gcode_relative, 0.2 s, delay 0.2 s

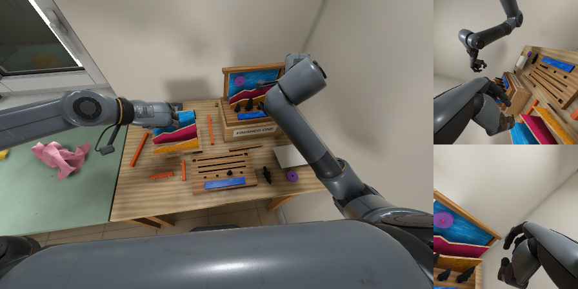R 567 -277 308, 40 -29 -87, 83 -27 48, 7, tips 17 30 108, 25 63 109, 6 44 75, -13 40 67. L 459 121 243, 49 -12 -86, -2 99 -15, 10, tips 17 -28 124, 25 -65 125, 6 -44 74, -13 -41 66. Base. Head -4 57. Camera 119 -5 638, 54 -4 -84, -8 -100 0

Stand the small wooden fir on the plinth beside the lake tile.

T1 G91 G1 X-2.8 Y-23.6 Z-22.5 A1.1 B3.4 C-7.2 S6.9
T2 G91 G1 X0.0 Y0.0 Z0.0 A0.0 B0.0 C0.0 S9.8
